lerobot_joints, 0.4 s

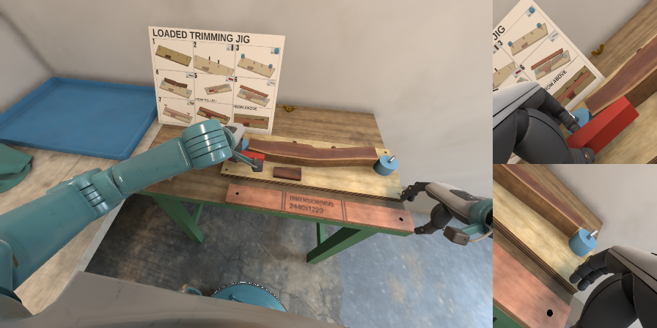R joints 82 93 -97 136 37 -50 64, 406 -359 44, 0 0 -100, 100 -1 0, 68, tips 15 5 124, 24 89 125, 7 88 125. L joints 51 27 -57 125 11 -100 63, 493 93 72, 13 -2 -99, -99 0 -13, 9, tips 15 -29 124, 16 -63 124, 6 -45 63. Torso joints 234. Base. Camera 170 12 489, 57 10 -82, 17 -99 0
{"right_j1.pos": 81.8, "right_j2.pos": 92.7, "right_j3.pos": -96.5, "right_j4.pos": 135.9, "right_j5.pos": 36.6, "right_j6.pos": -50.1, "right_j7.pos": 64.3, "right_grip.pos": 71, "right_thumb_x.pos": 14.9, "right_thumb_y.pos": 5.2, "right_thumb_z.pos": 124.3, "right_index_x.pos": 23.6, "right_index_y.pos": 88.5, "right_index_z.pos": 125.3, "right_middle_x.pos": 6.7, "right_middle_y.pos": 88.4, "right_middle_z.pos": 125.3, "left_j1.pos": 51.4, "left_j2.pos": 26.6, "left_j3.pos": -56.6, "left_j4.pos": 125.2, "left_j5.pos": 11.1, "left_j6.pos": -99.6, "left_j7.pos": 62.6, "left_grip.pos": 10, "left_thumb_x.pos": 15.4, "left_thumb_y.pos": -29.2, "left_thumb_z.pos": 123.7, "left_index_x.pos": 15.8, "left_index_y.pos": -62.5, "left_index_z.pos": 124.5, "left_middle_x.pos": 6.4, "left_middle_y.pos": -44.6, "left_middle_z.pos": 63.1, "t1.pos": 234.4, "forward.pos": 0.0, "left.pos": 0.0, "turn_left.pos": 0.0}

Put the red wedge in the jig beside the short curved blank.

{"right_j1.pos": 80.7, "right_j2.pos": 94.0, "right_j3.pos": -97.4, "right_j4.pos": 135.5, "right_j5.pos": 35.1, "right_j6.pos": -47.9, "right_j7.pos": 64.1, "right_grip.pos": 71, "right_thumb_x.pos": 14.8, "right_thumb_y.pos": 5.5, "right_thumb_z.pos": 124.3, "right_index_x.pos": 23.6, "right_index_y.pos": 89.1, "right_index_z.pos": 125.5, "right_middle_x.pos": 6.8, "right_middle_y.pos": 88.7, "right_middle_z.pos": 125.3, "left_j1.pos": 51.6, "left_j2.pos": 13.1, "left_j3.pos": -62.1, "left_j4.pos": 116.3, "left_j5.pos": -1.4, "left_j6.pos": -112.3, "left_j7.pos": 73.2, "left_grip.pos": 0, "left_thumb_x.pos": 17.3, "left_thumb_y.pos": -46.8, "left_thumb_z.pos": 118.1, "left_index_x.pos": 18.2, "left_index_y.pos": -46.2, "left_index_z.pos": 118.5, "left_middle_x.pos": 6.4, "left_middle_y.pos": -44.6, "left_middle_z.pos": 63.1, "t1.pos": 234.4, "forward.pos": 0.0, "left.pos": -0.1, "turn_left.pos": 0.0}
